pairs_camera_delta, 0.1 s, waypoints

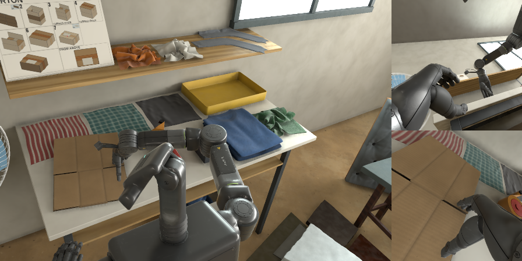R -321 161 1346, -17 88 45, -32 -48 82, 96, tips 15 -12 123, 21 106 124, 4 106 125, -13 107 122, -28 104 102. L -384 399 1082, 15 -58 80, -10 80 59, 52, tips 15 -13 124, 21 -80 126, 4 -80 125, -12 -81 122, -27 -83 109. Base. Camera 1805, 10 -80 -60

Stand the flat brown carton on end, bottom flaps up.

R: position x=-1 y=+7 z=+8 rotation rx=+0.1 ry=+0.1 rz=+0.0 thumb thumb_x=+0 thumb_y=+0 thumb_z=+0 index index_x=+0 index_y=+0 index_z=+0 middle middle_x=+0 middle_y=+0 middle_z=+0 | L: position x=+0 y=+0 z=+0 grip=-1 thumb thumb_x=+0 thumb_y=+0 thumb_z=+0 index index_x=+0 index_y=+0 index_z=+0 middle middle_x=+0 middle_y=+0 middle_z=+0 ring ring_x=+0 ring_y=+0 ring_z=+0 little little_x=+0 little_y=+1 little_z=+0 | base forward=+0 left=+1 turn_left=+0.0
